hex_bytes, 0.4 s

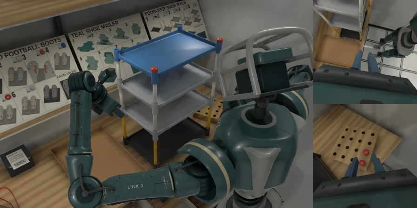R 406 1004 1300, -2 73 69, 100 0 4, 40. L -134 613 771, 39 83 39, 66 4 -75, 18. Base. Camera 1127, 0 60 80, 100 1 0

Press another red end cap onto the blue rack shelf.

7B9819913800800800A2C800800800800800800D56800800800
